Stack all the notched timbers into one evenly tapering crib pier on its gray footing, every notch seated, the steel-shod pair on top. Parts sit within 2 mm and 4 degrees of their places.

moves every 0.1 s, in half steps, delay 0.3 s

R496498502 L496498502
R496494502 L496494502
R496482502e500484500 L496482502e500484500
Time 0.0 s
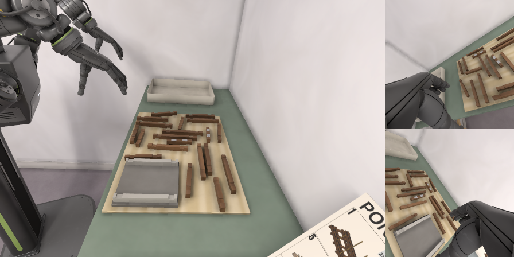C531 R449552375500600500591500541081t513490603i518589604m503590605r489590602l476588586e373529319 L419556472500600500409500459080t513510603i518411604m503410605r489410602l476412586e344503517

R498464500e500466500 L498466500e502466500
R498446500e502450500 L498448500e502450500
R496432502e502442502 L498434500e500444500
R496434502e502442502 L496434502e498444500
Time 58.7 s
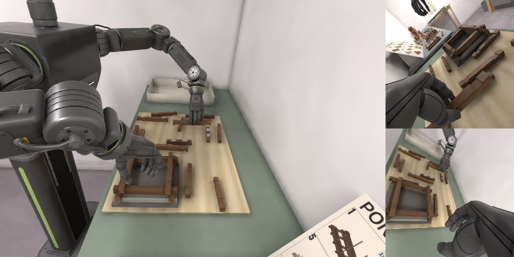C531 R480578329500600500560500580029t512519605i517560606m503560605r489560603l477562591e398538288 L508610443500600501496499600013t513475605i518449606m503449605r490450603l477453592e466539520

L435486342e559456377
L435488344498504500500e552454365
L437490344498504500500e542454352
L437492342498504500500e531460342
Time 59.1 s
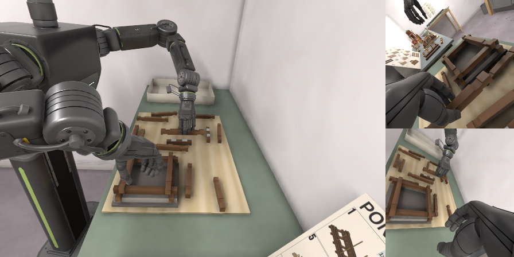C531 R481578329500600500560500580029t512519605i517560606m503560605r489560603l477562591e398538288 L498608418500600500499500600013t513475605i518449606m503449605r490450603l477453592e476531503

L437498342498506500500e521478341
L435502344e516516357
L438508350498504500500e511548372
L442514358e506568388
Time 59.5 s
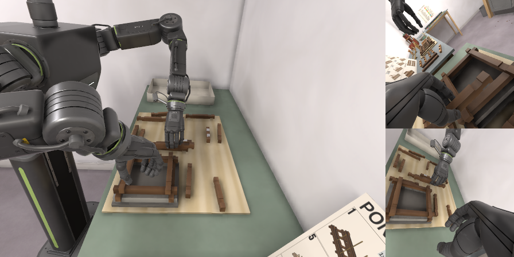C531 R480578329500600500560500580029t512519605i517560606m503560605r489560603l477562591e398538288 L488607392500600501501500600013t513475605i518449606m503449605r490450603l477453592e482524478

L453520383498502500500e498560398
L465526412
L479522447
hold
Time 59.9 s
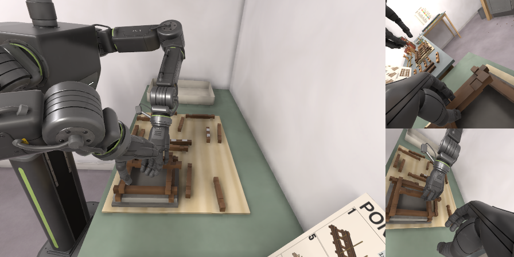C531 R481578329500600500560500580029t512519605i517560606m503560605r489560603l477562591e398538288 L479609369499600501504499600013t513475605i518449606m503449605r490450603l477453592e484532459

hold
hold
hold
hold
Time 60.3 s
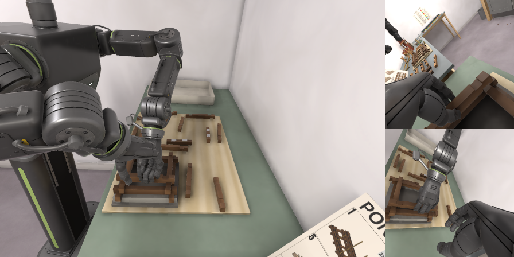C531 R480578329500600500560500580029t512519605i517560606m503560605r489560603l477562591e398538288 L477612362500600500504500600013t513475605i518449606m503449605r490450603l477453592e483535452

hold
hold
L498498504
hold
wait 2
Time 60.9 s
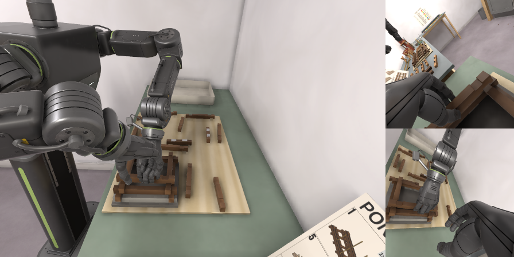C531 R480578329500600500560500580029t512519605i517560606m503560605r489560603l477562591e398538288 L477612362500600500504500600013t513475605i518449606m503449605r490450603l477453592e483536452

L498506506
L496512506498498500500e504522508
L496516506498496500500e504528508
L496518506e504534508
L498518504e502528504
L498514502e500518498
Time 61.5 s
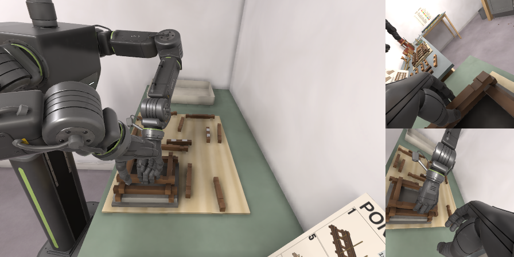C531 R480578329500600500560500580029t512519605i517560606m503560605r489560603l477562591e398538288 L477613362500600499503501600013t513475605i518449606m503449605r490450603l477453592e483538453

L498510502
hold
hold
hold
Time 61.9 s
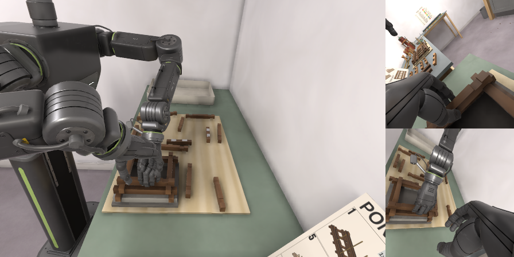C531 R481578329500600500560500580029t512519605i517560606m503560605r489560603l477562591e398538288 L477616362500600499502501600013t513475605i518449606m503449605r490450603l477453592e484541454

Lt499498499i500502499m500501500
Lt501500500i500501500m500501500
Lt500501500i500499500m500499500r500499500l500499500
Lt500502500i500498500m500498500r500498500l500498500
Lt500502500i500497500m500497500r500497500l500497500
Lt500503500i500497500m500496500r500496500l500496500
L498496504t500506500i500492500m500492500r500491500l500491500
L498490504t500504499i500494499m500494500
L498466504l500492500
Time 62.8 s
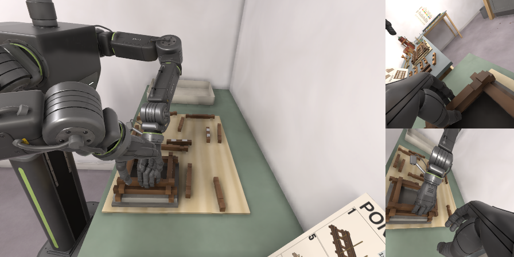C531 R480578329500600500560500580029t512519605i517560606m503560605r489560603l477562591e398538288 L477616362500600499502501600018t513477605i518446606m503447605r490448603l477451592e484541454

L499442510t500498500i500501500m500501500r499500500
L505436546502500500500t500498500l500498500
L513444591506500500500e505450580
L517470629508500500500
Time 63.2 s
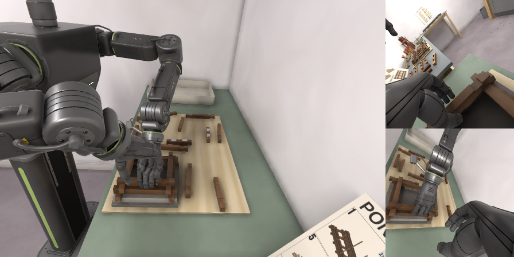C531 R481578329500600500560500580029t512519605i517560606m503560605r489560603l477562591e398538288 L477614363500600499502501600028t513481604i518440605m503441605r490440603l477441592e484539455

L521494651510500501500
L521516661510500501500e492494634
L521530663510500501500e484502633
L521542661510498501500e477506627
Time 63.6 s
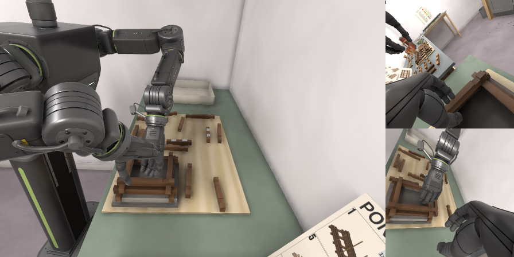C531 R480578329500600500560500580029t512519605i517560606m503560605r489560603l477562591e398538288 L479606377500600502502498600024t513479605i518442606m503442605r489441603l477440592e484532471

L521550659510498501500e469514618
L519558651510500501500
L516564639510500501500
L512566611508500500500e468544576
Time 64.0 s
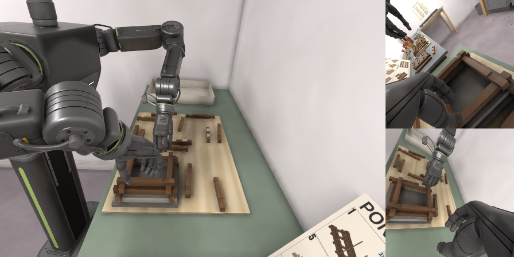C531 R480578329500600500560500580029t512519605i517560606m503560605r489560603l477562591e398538288 L483610403500600507501493600024t513479605i518442606m503442605r489441603l477440592e481532492

Re504504498 L508562579506500500500e475548553
L503544546e486538527
Le493522514
hold
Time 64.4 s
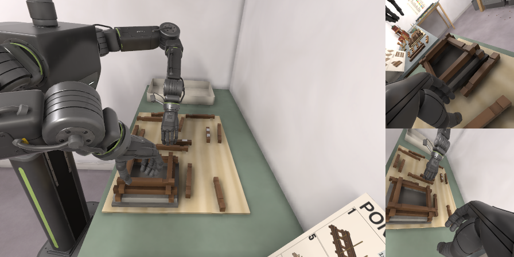C531 R480578329500600500560500580029t512519605i517560606m503560605r489560603l477562591e398539288 L486621424500599511501489599024t513479605i518442606m503442605r489441603l477440592e475539506

hold
L498500502
hold
L498508502
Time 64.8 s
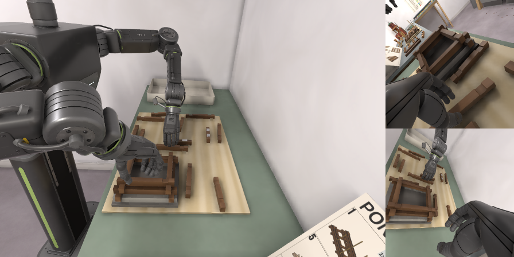C531 R480578329500600500560500580029t512519605i517560606m503560605r489560603l477562591e398538288 L486625428500599512501488599024t513479605i518442606m503442605r489441603l477440592e474541508

L498526500500498500500
L498536500t500495500i500506500m500505500r500506500l500505500
L498536500
L498526500t500495500i500506500m500505500r500506499l500505500
L498514502500500498500t500496500i500507500m500505500r500506499l500506500
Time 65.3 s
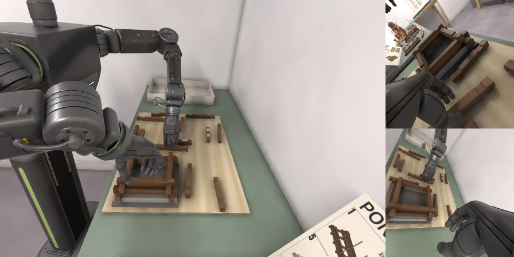C531 R480578329500600500560500580029t512519605i517560606m503560605r489560603l477562591e398538288 L486627428499599512501488599024t513479605i518442606m503442605r489442603l477440592e475543507

Lt500498500i500507500m500505500r500506500l500506500
Lt500501500i500501499m500503500l500506500
L498488502t500495499i499503499m500499500r500501500l500505500
L498468500r500501499
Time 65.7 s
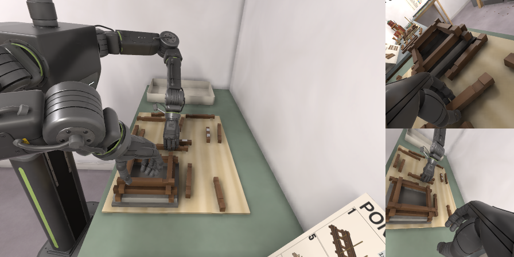C531 R480578329500600500560500580029t512519605i517560606m503560605r489560603l477562591e398538288 L486631427500599512500488599013t513475605i518449606m503449605r489449602l477448592e475545506

L493440482i500503499m500499499
L483416455498500500500e509456482
L470406422494502500500r501500500e520450457
L462408394494502502500
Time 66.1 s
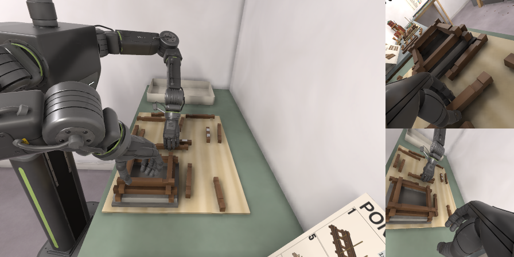C531 R481578329500600500560500580029t512519605i517560606m503560605r489560603l477562591e398538288 L486629427500599512500488599013t513476605i517450606m503449605r489451602l476453592e475543507

L455422377492504502500
L453444371492504502500
L456472385492504502500
L465502412492502502500
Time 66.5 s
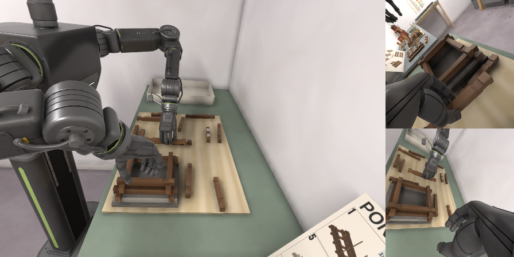C531 R480578329500600500560500580029t512519605i517560606m503560605r489560603l477562591e398538288 L482614414500599510501490599013t513476605i518450606m503449605r490450602l477454592e479536498

L475518445e513522443
L486518471e508512470
hold
hold
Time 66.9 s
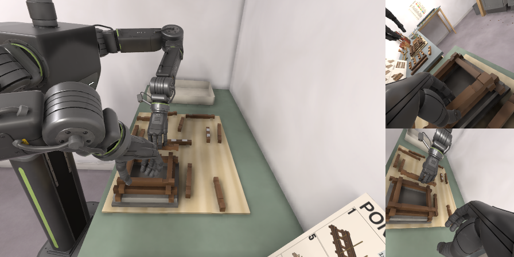C531 R480578329500600500560500580029t512519605i517560606m503560605r489560603l477562591e398538288 L476610396499600507503493600013t513476605i518450606m503449605r490450602l477454592e483537484

hold
hold
L498504502504494498500
L498510502508490496500
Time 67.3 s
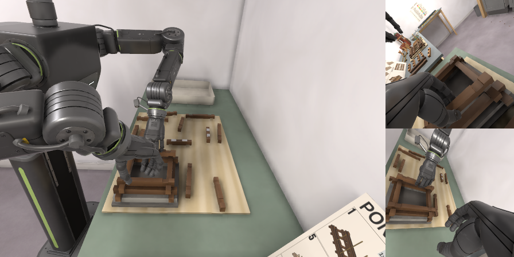C531 R480578329500600500560500580029t512519605i517560606m503560605r489560603l477562591e398538288 L475612393499600505503495600013t513476605i518450606m503449605r490450602l477454592e484538483

L498516502508490496500
L498518502506494498500
L498518502
L498514502
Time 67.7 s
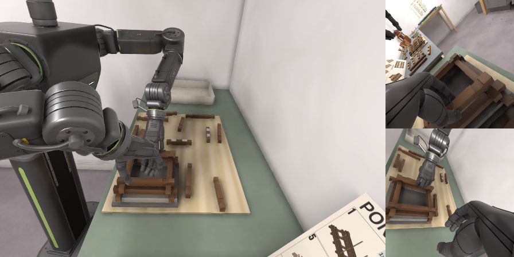C531 R480578329500600500560500580029t512519605i517560606m503560605r489560603l477562591e398538288 L475613393500600508499492600013t513476605i518450606m503449605r490450602l476454592e484538481

L498510502
hold
hold
hold
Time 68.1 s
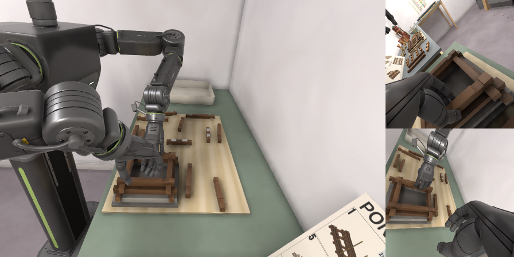C531 R480578329500600500560500580029t512519605i517560606m503560605r489560603l477562591e398538288 L475616393500600510498490599013t513476605i518450606m503449605r490450602l477454592e484540480

Lt500498499i500501499
Lt501500500i500499500r500501500
Lt500501500m500499500r500499500l500499500
Lt500502500i500498500m500498500r500498500l500498500
L498496504t500502500i500498500m500497500r500497500l500497500
L498490506t500503500i500497500m500496500r500496500l500496500
L498472506t500505500i500492500m500493501r500491500l500489500
L498452504t500503500l501491500
L498438502l501492500
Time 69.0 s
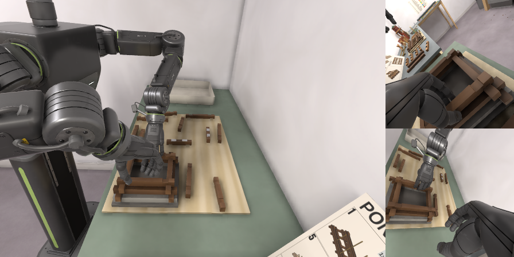C531 R480578329500600500560500580029t512519605i517560606m503560605r489560603l477562591e398538288 L475616394500600510498490599018t513478605i518448606m503447605r490448602l477451592e484540480

L498436502m500499500l500495499
L498452502
hold
Ll500499500
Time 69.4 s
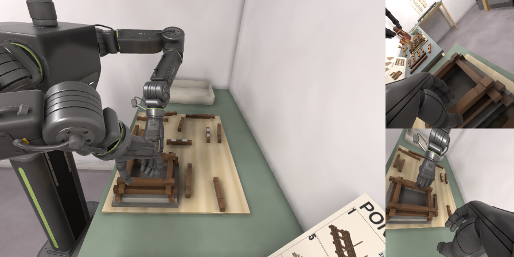C531 R480578329500600500560500580029t512519605i517560606m503560605r489560603l477562591e398538288 L475609394500600510498490599028t513481605i518440606m503441605r490440602l477441592e484534482

hold
hold
hold
R498492502 L498492502e500490498
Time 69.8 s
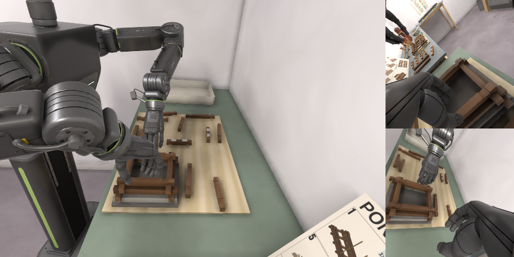C531 R481578329500600500560500580029t512519605i517560606m503560605r489560603l477562591e398538288 L475604394500600510498490599028t513482605i518440606m503441605r490440602l477438591e483532482

R498480502e502480500 L498482502e500476496
R498464502e502464500 L498466502e500462498
R498450504e502450500 L498450502e500450498
R498436504e502442500 L498436504e500440500
R498426504e504436500 L498428504e498434502
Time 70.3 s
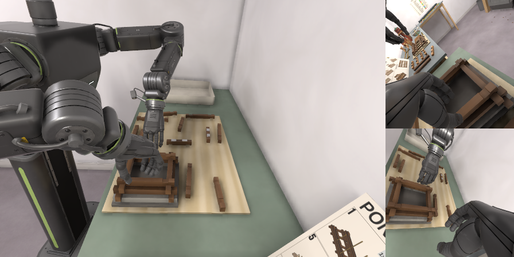C531 R481576329500600500560500580029t512519605i517560606m503560605r489560603l477562591e398536288 L475603394500600510498490599028t513482605i518440606m503441605r490440602l477438591e483529482

R498430502e504438500 L498432502e500438500
R498434502e502438500 L498434502e500440500
R498440502e502438500 L498440502e500442498
R498438502e502438500 L500438502e500440500
